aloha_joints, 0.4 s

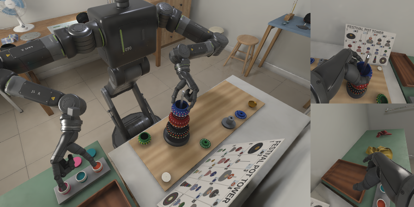R joints 80 89 -97 127 18 -72 157, 446 -463 995, 73 10 -67, 13 -99 0, 58, tips 15 -3 124, 15 97 125, 6 44 74, -10 41 66, -21 39 59. L joints 67 34 -77 128 22 -77 127, 441 -19 1021, 24 -68 -69, -94 -33 0, 38, tips 15 -10 124, 15 -82 125, 6 -45 63, -10 -43 56, -22 -42 51. Torso joints 324. Base. Camera 741 -383 1515, -55 41 -73, 61 79 -1
[1.167, 0.590, -1.348, 2.238, 0.380, -1.341, 2.216, 0.39, 0.015, -0.010, 0.124, 0.015, -0.082, 0.125, 0.006, -0.045, 0.063, -0.010, -0.043, 0.056, -0.022, -0.042, 0.051, 1.391, 1.546, -1.694, 2.213, 0.321, -1.257, 2.748, 0.61, 0.015, -0.003, 0.124, 0.015, 0.097, 0.125, 0.006, 0.044, 0.074, -0.010, 0.041, 0.066, -0.021, 0.039, 0.059, 0.324, 0.000, 0.000, 0.000]

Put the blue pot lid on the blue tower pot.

[1.173, 0.669, -1.313, 2.307, 0.423, -1.349, 2.206, 0.54, 0.015, -0.002, 0.124, 0.015, -0.093, 0.125, 0.006, -0.045, 0.069, -0.010, -0.041, 0.062, -0.021, -0.039, 0.055, 1.391, 1.546, -1.693, 2.214, 0.321, -1.258, 2.748, 0.61, 0.015, -0.003, 0.124, 0.015, 0.097, 0.125, 0.006, 0.044, 0.074, -0.010, 0.041, 0.067, -0.021, 0.039, 0.059, 0.324, 0.000, 0.000, 0.000]
